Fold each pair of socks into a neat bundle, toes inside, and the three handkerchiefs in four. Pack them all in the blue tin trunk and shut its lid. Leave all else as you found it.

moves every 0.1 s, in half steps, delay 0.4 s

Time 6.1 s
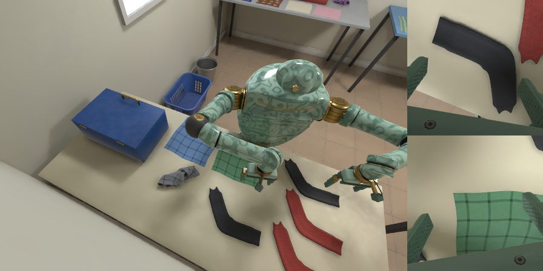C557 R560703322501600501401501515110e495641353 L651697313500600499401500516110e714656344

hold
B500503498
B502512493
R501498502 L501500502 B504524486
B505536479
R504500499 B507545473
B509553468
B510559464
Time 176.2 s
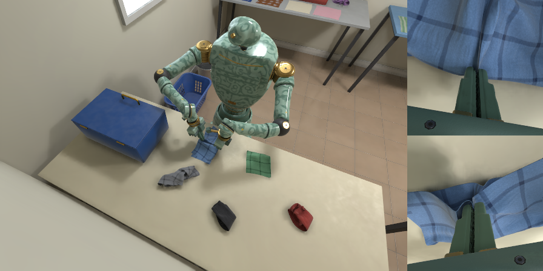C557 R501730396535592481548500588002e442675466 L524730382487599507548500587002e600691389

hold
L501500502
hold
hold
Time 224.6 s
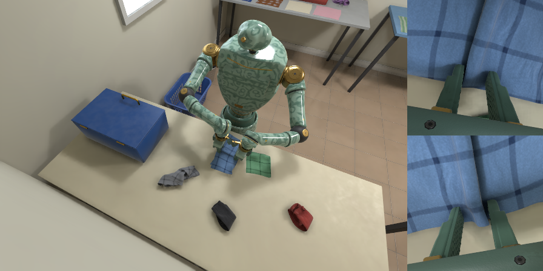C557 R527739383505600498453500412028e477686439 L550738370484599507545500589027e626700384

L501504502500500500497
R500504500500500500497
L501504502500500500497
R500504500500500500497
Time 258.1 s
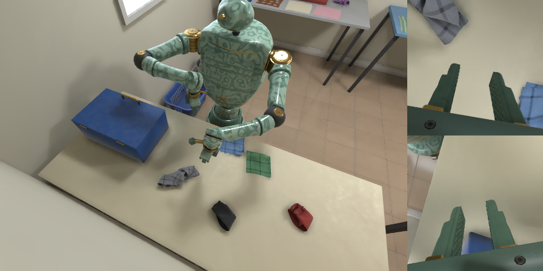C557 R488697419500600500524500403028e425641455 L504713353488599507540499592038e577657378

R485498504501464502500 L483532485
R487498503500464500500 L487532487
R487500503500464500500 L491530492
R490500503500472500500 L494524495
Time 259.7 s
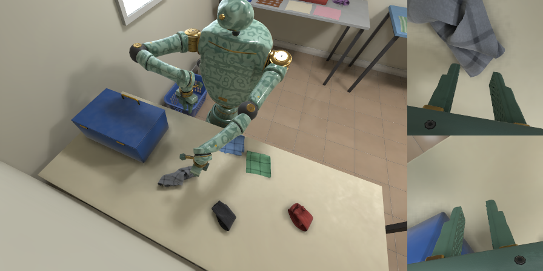C557 R480699421500600500577500436028e420640461 L494732345487599506539499592038e552667391

R501496502
hold
hold
L498504501
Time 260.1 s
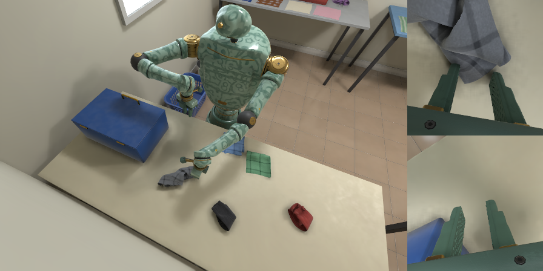C557 R480704421500600500577500436028e419648460 L494738344487599506538499592038e554678390

L498506501
L498506501
L499506498
L499506498498498501500
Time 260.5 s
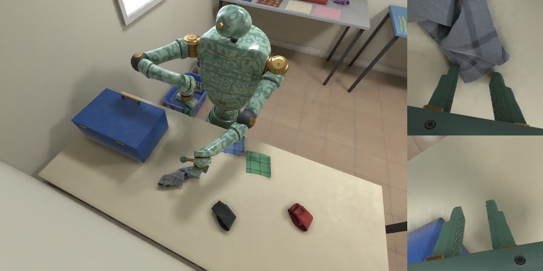C557 R480704421500600500577500436028e419648460 L494737344487599506538500592038e553679391

L500508500
L501508502
R500500500 L501508502
L501508502502500499500
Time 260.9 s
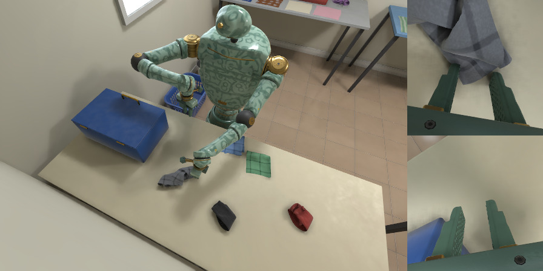C557 R480704421500600500577500436028e419648460 L493738344487599506539500592037e552678391

hold
hold
L501508502502500499497
hold
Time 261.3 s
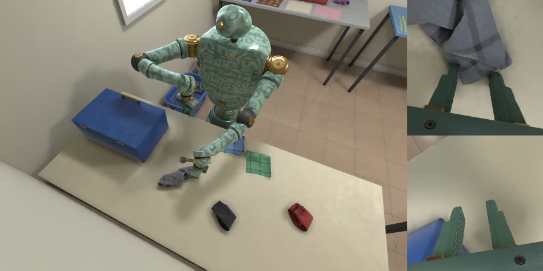C557 R480704421500600500577500436028e419648460 L493738344487599504538501593037e552678391

L502508503502500499497
hold
L502508503503500500497
hold
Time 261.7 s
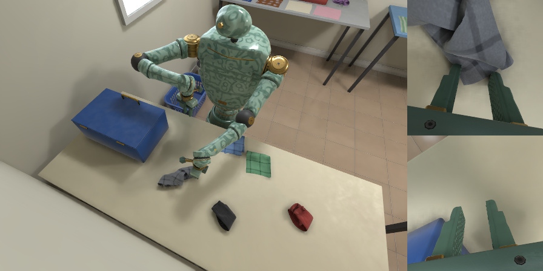C557 R480704421500600500577500436028e419648460 L493738344487599504538501593034e552678391

L502508503502500499497
hold
L504508502502500499497
hold
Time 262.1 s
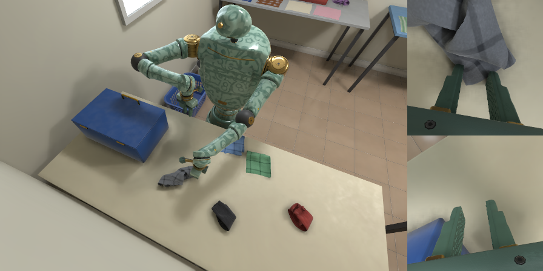C557 R480704421500600500577500436028e419648460 L493738344487599505538501593029e552677391

L504508505502500499497
hold
L504508502503500500497
L504508502
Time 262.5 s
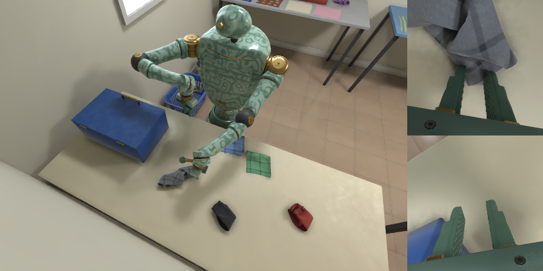C557 R480704421500600500577500436028e419648460 L493738344487599504538501592023e552677391

L504508502502500499497
hold
L504508502500498500497
hold
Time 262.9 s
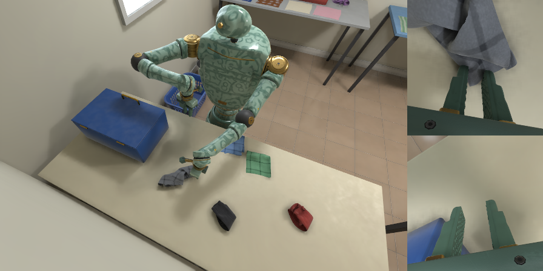C557 R480704421500600500577500436028e419648460 L493738344487599505538500592018e552677391

L504508502502500499497
hold
L502508503502500499497
hold
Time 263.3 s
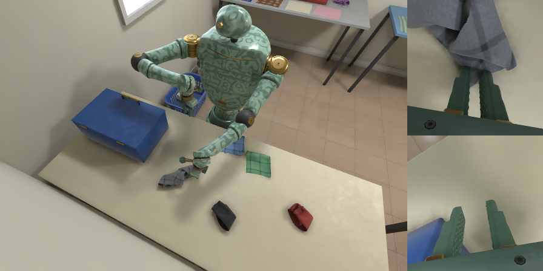C557 R480704421500600500577500436028e419648460 L493738344486599504538501593013e552678391

L502508503500500500497
hold
hold
hold
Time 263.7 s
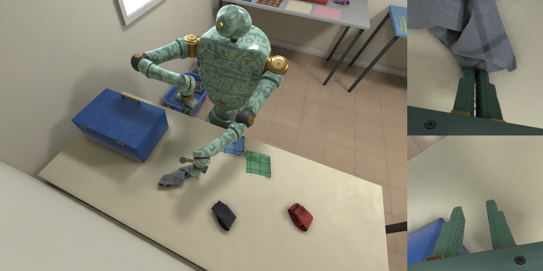C557 R480704421500600500577500436028e419648460 L493738344487599505538501593004e552677391

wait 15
L502504503
L502498503
L500488503
L498480504
L497474505
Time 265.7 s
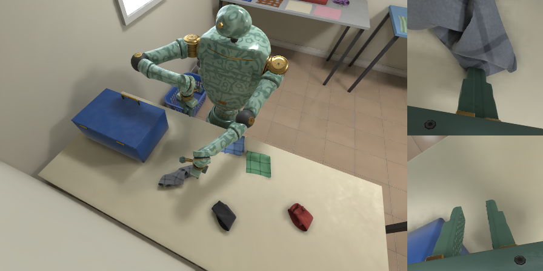C557 R480704421500600500577500436028e419648460 L493738344487599504538501593000e552678391

L497476505
L495474504
L495474504
L495474504
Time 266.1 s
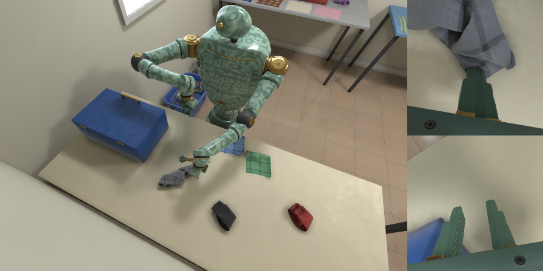C557 R480704421500600500577500436028e419648460 L492735345487599505538501593000e553679391

L495476504
L495476504
L498476504
L498480504
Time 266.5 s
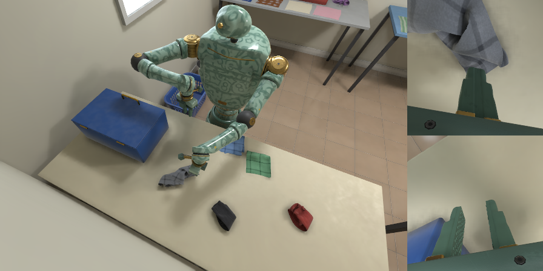C557 R480704421500600500577500436028e419648460 L491730345487599505538501593000e553677390

L500486503
hold
L500498500
hold
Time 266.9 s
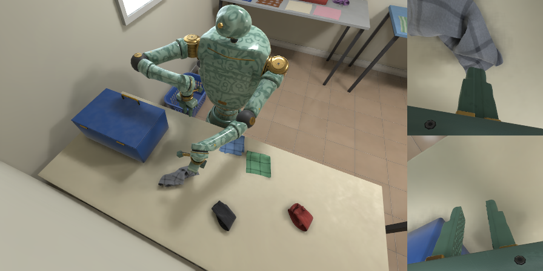C557 R480704421500600500577500436028e419648460 L491726346487599505538501593000e553677390

hold
L503502500499504496535
L506506501497508492500
L506506501495510491500
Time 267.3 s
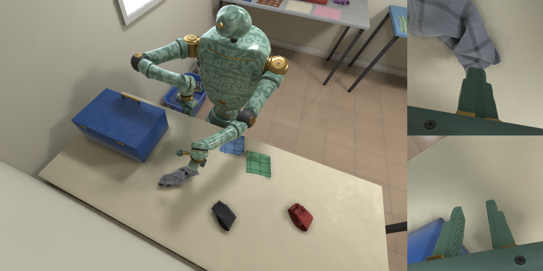C557 R480704421500600500577500436028e419648460 L490724346487599505538501593000e553676390

L506506501497510492500
L504506499497510492500
L504506499497508492500
L503504500498504494500
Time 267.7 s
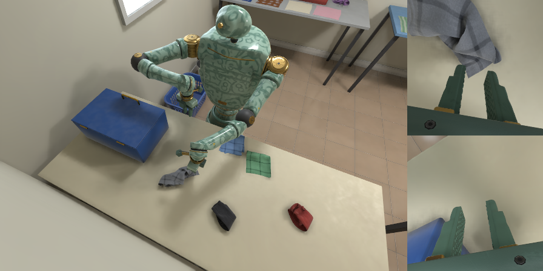C557 R480704421500600500577500436028e419648460 L491725346490599504540500592035e552675390

hold
hold
hold
R500506500 L500504500e500512500
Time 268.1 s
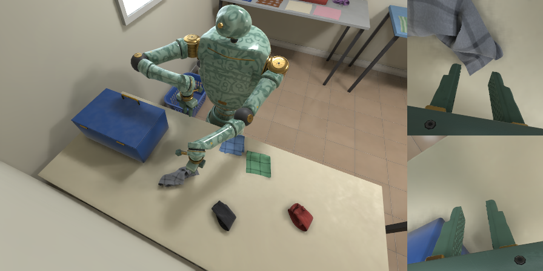C557 R480704421500600500577500436028e419648460 L492727346496600502547500588035e549673391

R500520500e498530494 L500522503e498536501
R500536500e494548489 L500540503e496562501
R500542500502500499500e493554488 L500544500500502500500e494574502
R500534500e493546488 L500532500e492572503
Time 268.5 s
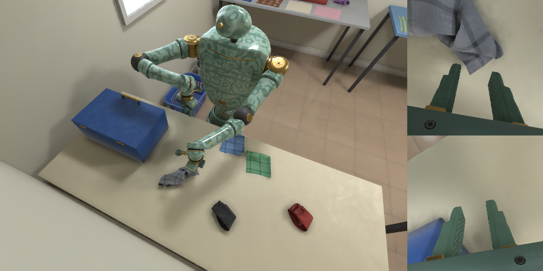C557 R480705421500600500577500436028e419648460 L492727346497600502547500588035e549673392

R501516502498500501500e495528491 L500514500e492548506
R501502504e499510496 L501500502e492520506
R502496503
hold
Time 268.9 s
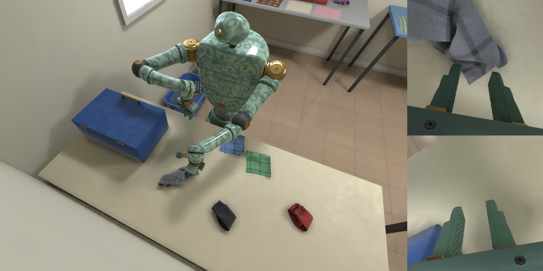C557 R480712421501600501577500436028e418656458 L492735346497600502548500588035e548684392

hold
hold
L501502502
L500504503499498498500
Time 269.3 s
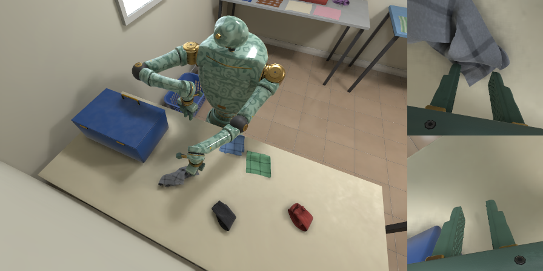C557 R480713421500600500577500436028e417660457 L492735346497600502548500588035e547690393

L498508501498498497500
L498512501
L500512503498500497500
L500510503
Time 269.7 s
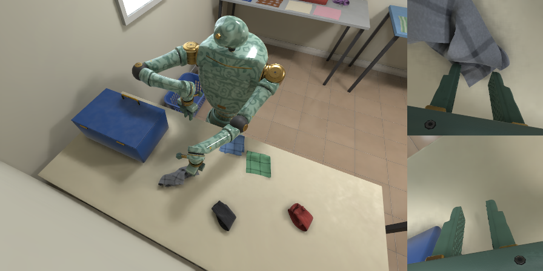C557 R480713421500600500577500436028e417660457 L492736346497600502547500588035e547690393

L497508502499500498500
L500508503
L500508503
L501508502502500499500
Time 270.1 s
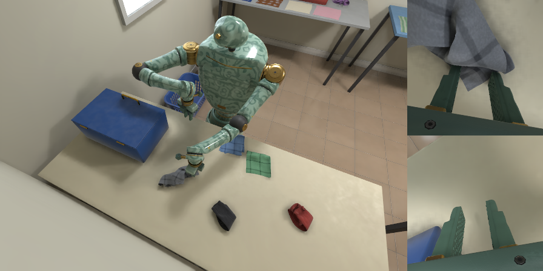C557 R480713421500600500577500436028e417660457 L491738346499600500547500588035e546690394

hold
hold
L500508503502500499497
hold
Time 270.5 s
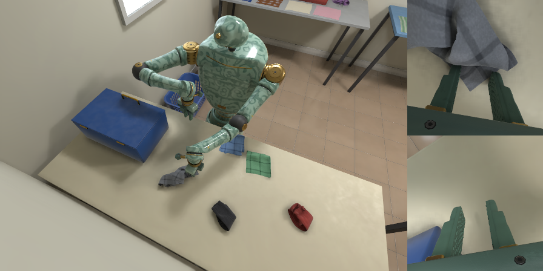C557 R480713421500600500577500436028e417660457 L491738346499600499547501589035e546690394

L501508502502500499497
L502508503
L502508503502500499497
hold
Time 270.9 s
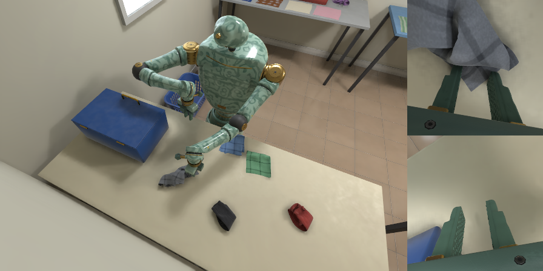C557 R480713421500600500577500436028e417660457 L491738346500600499546501589032e546689394

L502508503502500499497
hold
L502508503502502499497
hold
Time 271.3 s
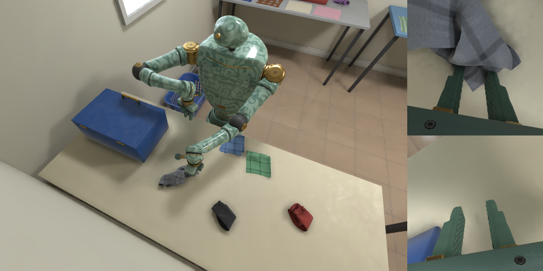C557 R480713421500600500577500436028e417660457 L491738346500600499546501589026e546689394

L502508503502500499497
hold
L502508503503500500497
hold
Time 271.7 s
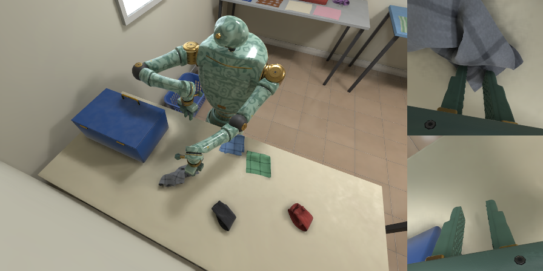C557 R480713421500600500577500436028e417660457 L491738346500600499547501588021e546689394

L502508503502500499497
hold
L502508503502500499497
hold
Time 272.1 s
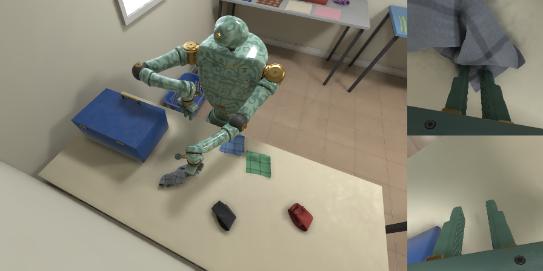C557 R480713421500600500577500436028e417660457 L491738346499600499547501588015e546689394

L502508503502500499497
hold
L502508503502500499497
hold
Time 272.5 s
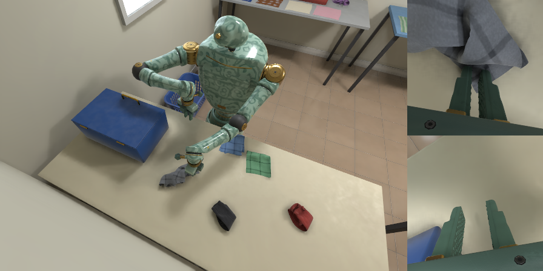C557 R480713421500600500577500436028e417660457 L491738346500600499546501589010e546689394

hold
hold
hold
hold
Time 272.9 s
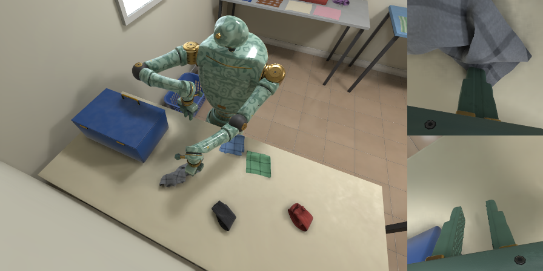C557 R480713421500600500577500436028e417660457 L491738346500600499546501589000e546689394

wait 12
L504502505
L504496505
L505488503
L505478503
L505474503
L504476502
L504476502
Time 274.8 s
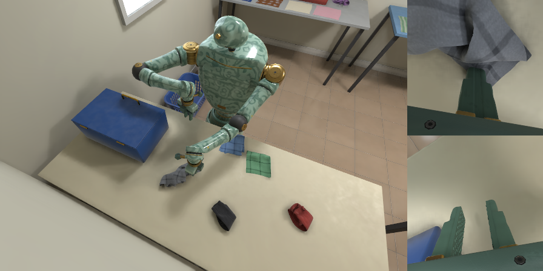C557 R480713421500600500577500436028e417660457 L491738346500600500546500589000e546690394

L504476502
L502480503
L502486503
hold
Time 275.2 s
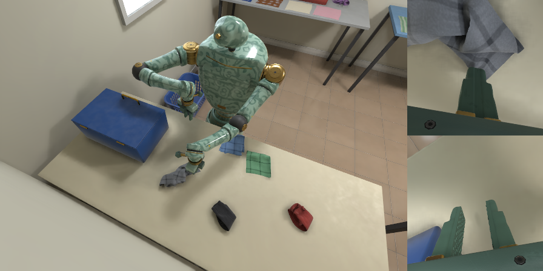C557 R480713421500600500577500436028e417660457 L492732347500600500546500589000e546690394

hold
hold
L501498502500492500529
L502498503500484500500
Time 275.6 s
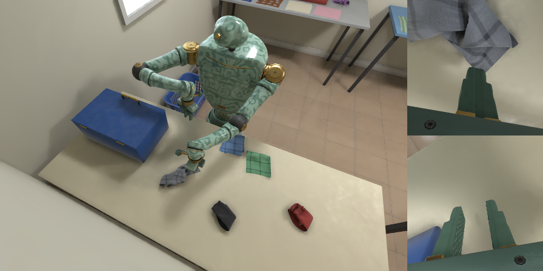C557 R480713421500600500577500436028e417660457 L493729347500600500546500589000e546690394

L504500505500474500500
L505502506500466500500
L505502506500464500500
L504502505500464500500e503504500
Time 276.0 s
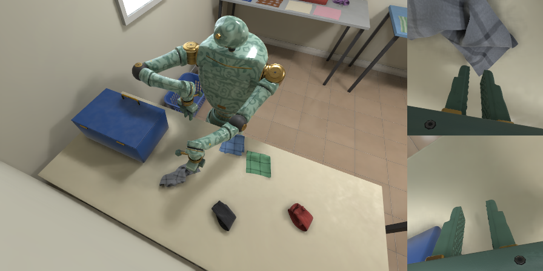C557 R480713421500600500577500436028e417660457 L493729347500600500543500590028e546690394

L502504506502464499500
L504506505500464497500e506504498
L504506505499464498500
L501506502500464500500
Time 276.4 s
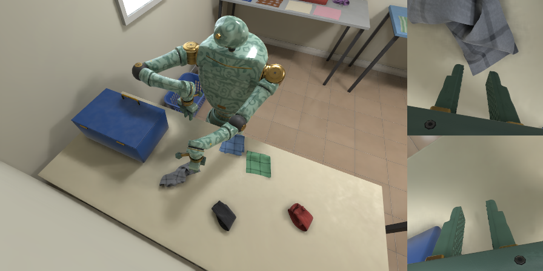C557 R480713421500600500577500436028e417660457 L494730348500600500520500598029e545692396

L501506502500464500500
L501506502500464500500
L501510502500464500500
L500516503500464500500
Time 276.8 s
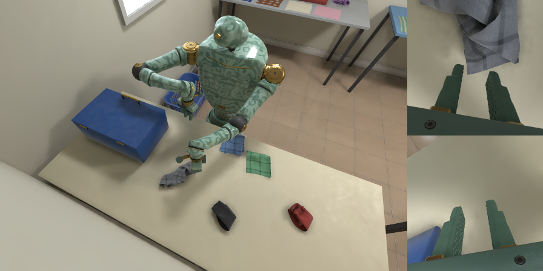C557 R480713421500600500577500436028e417660457 L494731349500600500490500600029e546694396

L501520502500464500500
L500520503500466500500
L498516504500474500500
L496512508500484500500
